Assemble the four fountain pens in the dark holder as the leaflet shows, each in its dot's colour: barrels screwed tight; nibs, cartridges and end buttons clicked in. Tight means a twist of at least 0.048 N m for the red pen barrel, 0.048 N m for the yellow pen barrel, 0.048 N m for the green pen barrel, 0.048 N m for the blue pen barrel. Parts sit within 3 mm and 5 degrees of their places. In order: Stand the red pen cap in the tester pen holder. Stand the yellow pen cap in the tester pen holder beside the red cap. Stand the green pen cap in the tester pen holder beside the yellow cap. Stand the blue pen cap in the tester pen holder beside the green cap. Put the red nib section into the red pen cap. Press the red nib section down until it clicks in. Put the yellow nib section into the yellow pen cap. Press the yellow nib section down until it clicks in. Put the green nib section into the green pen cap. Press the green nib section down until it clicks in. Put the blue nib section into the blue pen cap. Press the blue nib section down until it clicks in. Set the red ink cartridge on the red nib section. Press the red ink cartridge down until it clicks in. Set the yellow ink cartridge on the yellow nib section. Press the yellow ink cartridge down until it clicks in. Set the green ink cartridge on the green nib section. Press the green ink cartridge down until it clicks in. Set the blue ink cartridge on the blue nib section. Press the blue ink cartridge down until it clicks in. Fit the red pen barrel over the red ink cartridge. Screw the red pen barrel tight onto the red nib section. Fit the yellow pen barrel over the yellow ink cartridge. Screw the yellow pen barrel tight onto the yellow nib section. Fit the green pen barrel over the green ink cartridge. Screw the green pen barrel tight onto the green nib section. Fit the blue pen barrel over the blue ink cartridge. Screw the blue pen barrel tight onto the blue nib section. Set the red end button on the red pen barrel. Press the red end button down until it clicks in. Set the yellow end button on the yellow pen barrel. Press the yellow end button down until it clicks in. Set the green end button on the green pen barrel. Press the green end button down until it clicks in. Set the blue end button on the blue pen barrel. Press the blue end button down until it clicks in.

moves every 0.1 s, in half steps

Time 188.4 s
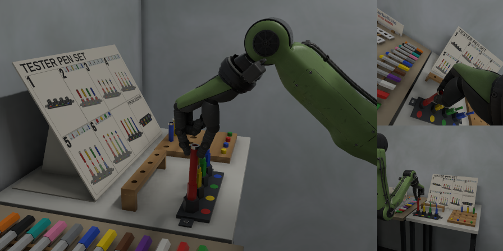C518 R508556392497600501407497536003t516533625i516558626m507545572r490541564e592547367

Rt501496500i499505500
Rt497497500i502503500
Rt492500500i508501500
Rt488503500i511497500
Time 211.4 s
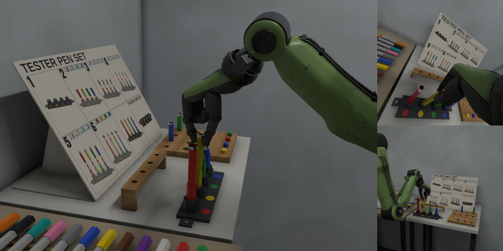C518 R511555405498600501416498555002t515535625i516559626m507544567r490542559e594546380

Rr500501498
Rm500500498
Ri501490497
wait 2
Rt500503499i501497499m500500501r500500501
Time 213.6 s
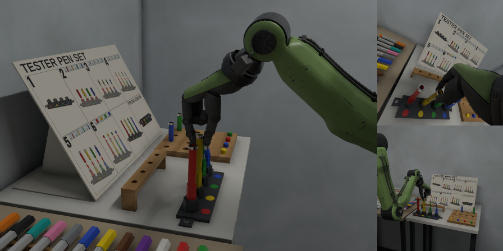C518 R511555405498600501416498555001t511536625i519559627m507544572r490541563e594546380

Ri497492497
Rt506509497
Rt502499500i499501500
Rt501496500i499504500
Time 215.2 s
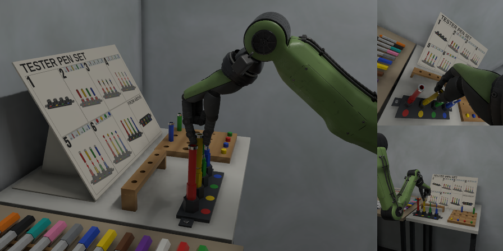C518 R511555405498600501416498555000t508538626i524556627m507544572r490541564e594546380

Rt508506498i496494497
Rt508506498i496494498
Rt508507498i496493498
hold
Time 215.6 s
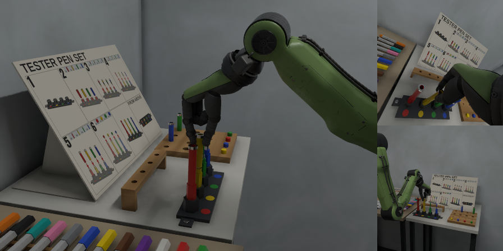C518 R511555405498600501416498555001t514535626i518559627m507544572r490541564e594546380

Rt506509497i498491497
Rt502500499i498500499
Rt502497500i499503500
Rt501496500i499504500
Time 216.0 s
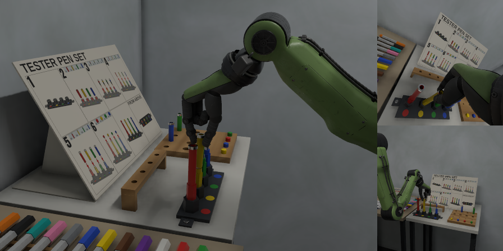C518 R511555405498600501416498555005t516533625i516561627m507544572r490541564e594546380

Rt499497500i501503500
Rt494499500i506501500
Rt489503500i510498500
Rt488505500i510495500
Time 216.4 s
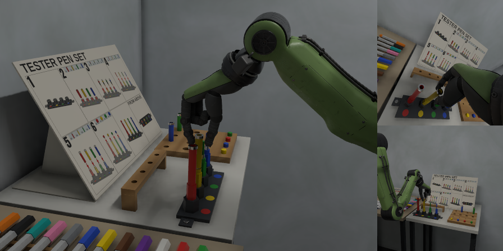C518 R511555405499600501416498555006t508532626i524561627m507544572r490541564e594546380

Rt493506499i506494499
Rt500508499i500493499
Rt506509499i496491498
Rt508509499i495491498
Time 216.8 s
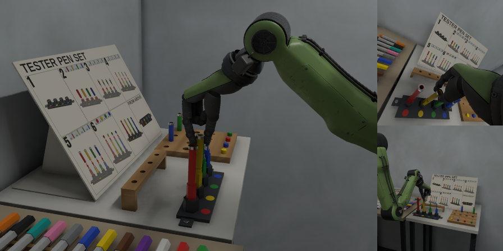C518 R511555405498600501416498555000t506539625i525555626m507544572r490541564e594546380

Rt508505500i497494499
Ri497494498
Rt508505499i497494497
Ri496493497
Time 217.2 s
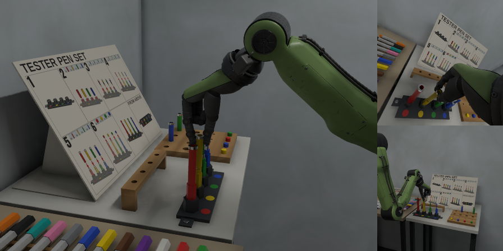C518 R511555405498600501416498555000t508538626i523557627m507544572r490541564e594546380

Rt508506498i495493497
Rt508506497
Rt508507497i496492497
Rt508508497
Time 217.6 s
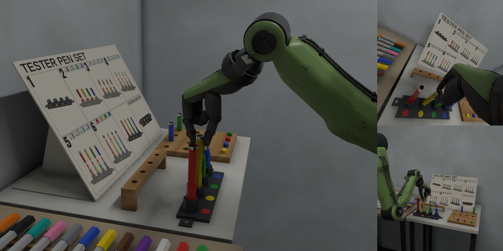C518 R511555405498600501416498555002t513535625i517558626m507544572r490541564e594546380

hold
Rt503499500i499502500
Rt501496500i499505500
Rt500496500i500505500
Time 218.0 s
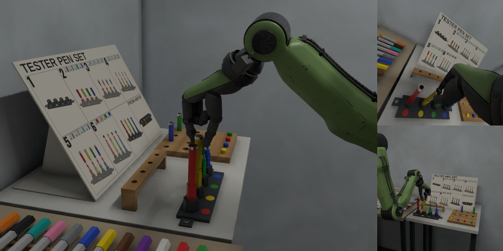C518 R511555405499600501416498555005t517532625i516561626m507544572r490541564e594546380

Rt496497500i504503500
Rt490501500i508499500
Rt488505500i511496500
Rt491507500i508494500
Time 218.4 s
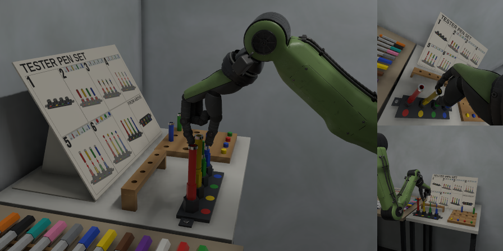C518 R511555405498600501416498555004t506533625i526560626m507544572r490541564e594546380

Rt498507499i503493499
Rt504508499i497492498
Rt507509499i495491498
Rt508505500i496494499
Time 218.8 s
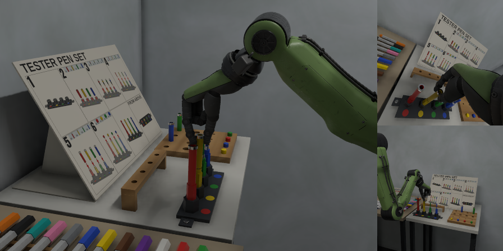C518 R511555405498600501416498555000t506539625i525555626m507544572r490541564e594546380

hold
Ri496494498
Rt507505498i496493497
Rt508505498i496493497
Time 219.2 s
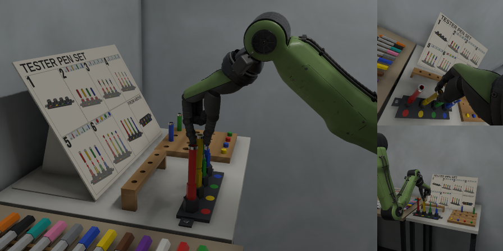C518 R511555405498600501416498555000t508537625i522557627m507544572r490541564e594546380

Rt509506498i496493497
Rt509507498i496493497
Ri497492497
Rt507509497
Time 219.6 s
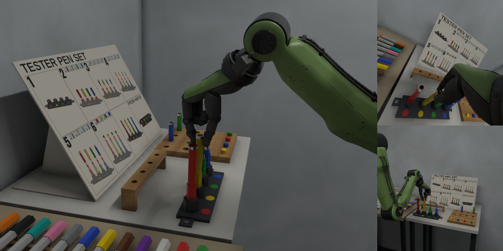C518 R511555405498600501416498555002t515534626i517559626m507544572r490541564e594546380

Rt502500500i499500500
Rt501497500i499503500
Rt500496500i499504500
R500500500t498497499i502503499
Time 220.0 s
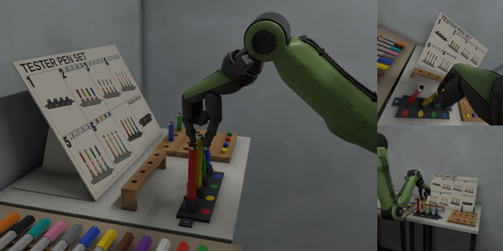C518 R511555405499600501416498555007t516531626i515562626m507544572r490541564e594546380

Rt493500500i507501500
Rt488503500i510497500
Rt489506500i510495500
Rt495507500i505494500
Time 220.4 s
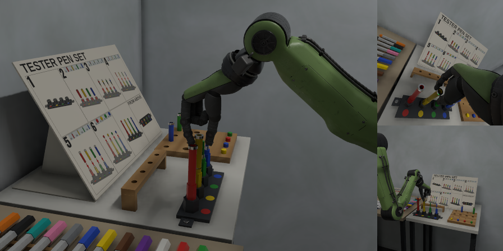C518 R511555405498600501416498555002t504534626i527559626m507544572r490541564e594546380

Rt502508499i499493499
Rt506509499i495491498
Rt507508499i495491498
Rt507504499i496494498
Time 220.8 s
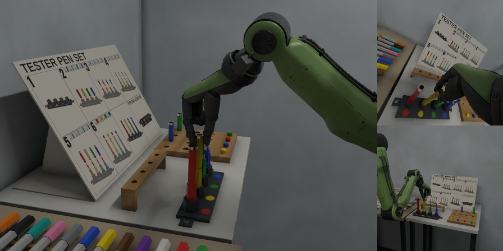C518 R511555405498600501416498555000t506539625i524556627m507544572r490541564e594546380

Rt508504499
Rt508505499
Rt508506498i497494497
Rt508507498i496493497
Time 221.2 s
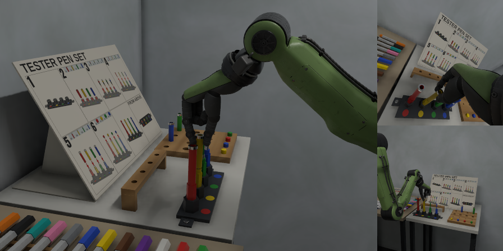C518 R511555405498600501416498555000t510536625i522557626m507544572r490541564e594546380

Ri496493497
Rt507508498i496492498
hold
Rt506509497
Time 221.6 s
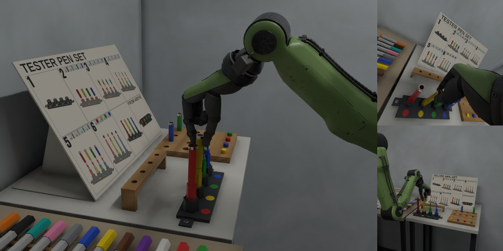C518 R511555405498600501416498555002t515535626i516559627m507544572r490541564e594546380

Rt502498499i499501499
Rt502495499i499504499
Rt499496500i500504500
Rt495498500i505502500
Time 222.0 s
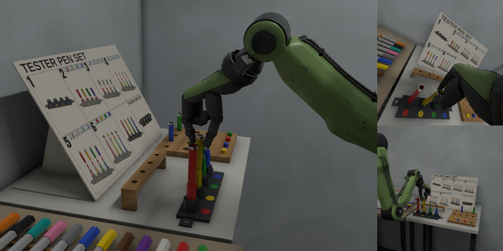C518 R511555405498600501416498555008t516530625i516563626m507544572r490541564e594546380

Rt490502500i510499500
Rt488506500i511495500
Rt492507500i507494500
Rt499507500i501493499
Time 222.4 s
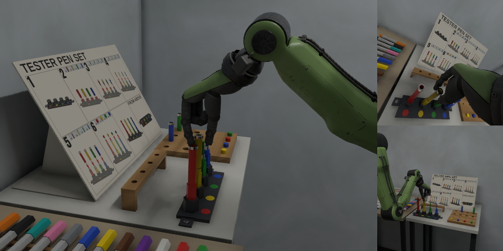C518 R511555405499600501416498555000t504536625i528558627m507544572r490541564e594546380

Rt505509499i496492498
Rt508509499i495491498
Rt508505500i496494499
hold
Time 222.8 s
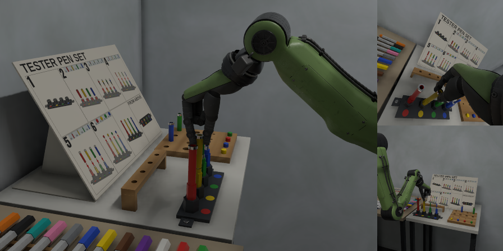C518 R511555405498600501416498555000t507538626i524556627m507544572r490541564e594546380

Rt507505499i496494498
Rt508506498i496494497
Rt508506498i496493497
Rt508507498i496493497
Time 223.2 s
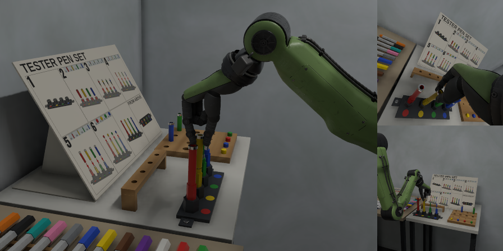C518 R511555405498600501416498555000t511536626i520558627m507544572r490541564e594546380

Rt508508497
Ri497492497
Rt506509497
Rt502500500i498501500
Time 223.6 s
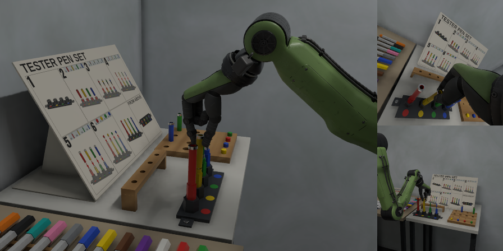C518 R511555405498600501416498555002t516534625i516559627m507544572r490541564e594546380

Rt501497500i499504500
Rt501496500i500504500
R500500500t497497499i503502499
Rt492500500i508500500
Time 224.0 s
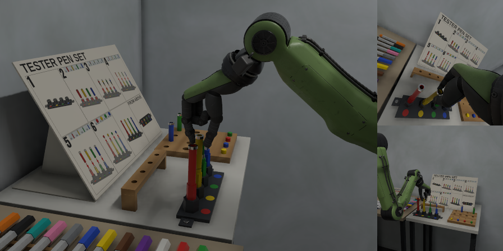C518 R511555405498600501416498555008t515531625i517562626m507544572r490541564e594546380

Rt488504500i511497500
Rt490506500i510495500
Rt496507499i504494499
Rt503508499i498492499
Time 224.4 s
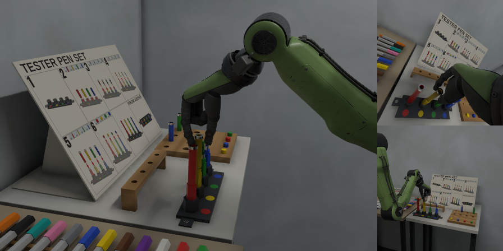C518 R511555405498600501416498555000t504537625i528557626m507544572r490541564e594546380

Rt507509499i495491498
Rt508506500i495493499
hold
Rt507505499i497494498
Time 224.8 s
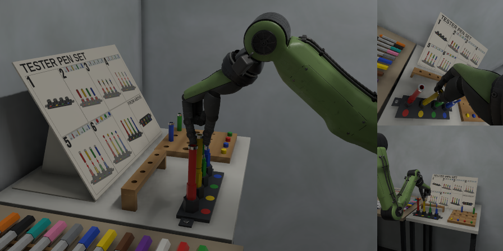C518 R511555405498600501416498555000t507538626i524556627m507544572r490541564e594546380

Rt507505498i496494497
Rt508506498
Rt509506498i496493497
Ri496493497
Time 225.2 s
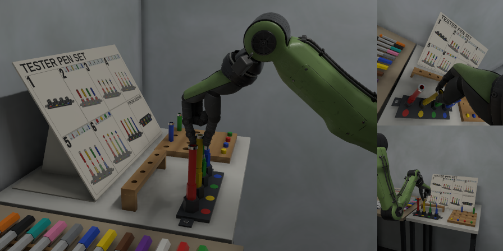C518 R511555405498600501416498555001t512535625i520558627m507544572r490541564e594546380

Rt508508497
hold
Rt503500500i499500500
Rt501498500i499502500
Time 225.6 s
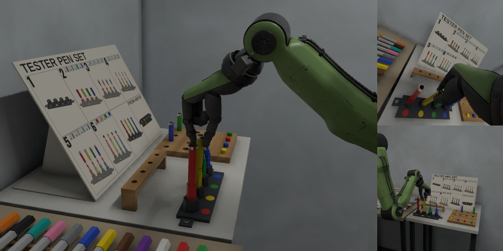C518 R511555405498600501416498555003t516534625i516560627m507544572r490541564e594546380

Rt501496500i499504500
Rt499497500i501503500
R500500500t494499500i506501500
Rt489502500i510498500
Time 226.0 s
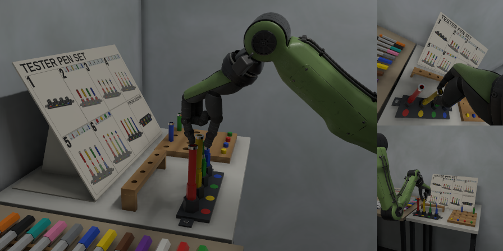C518 R511555405498600501416498555008t513531625i520562627m507544572r490541564e594546380

Rt488505500i510495500
Rt493506500i506494500
Rt500508499i500493499
Rt506509499i496491498
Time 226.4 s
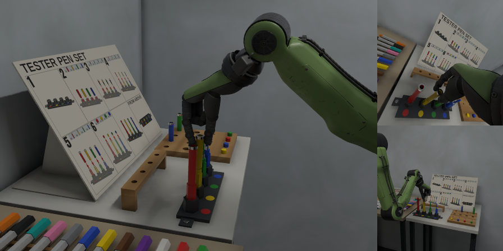C518 R511555405498600501416498555000t505538625i527555626m507544572r490541564e594546380

Rt508509499i495491498
Rt507505499i496494498
Rt507505499
Rt507505499i496494497
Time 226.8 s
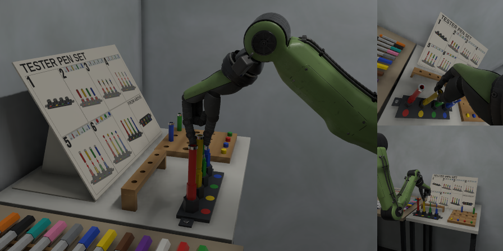C518 R511555405498600501416498555000t508538625i524556627m507544572r490541564e594546380

Rt508505498
Rt508506498i496493497
Rt509507498i496493497
hold
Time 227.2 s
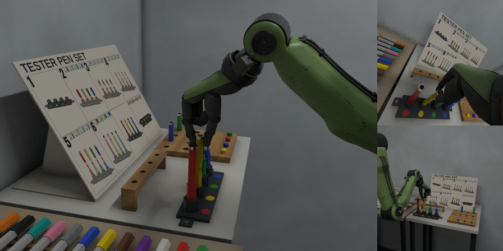C518 R511555405498600501416498555001t512535625i519558626m507544572r490541564e594546380

Rt508509497i498492497
Rt506509497
Rt502498500i498501500
Rt501495500i498504500
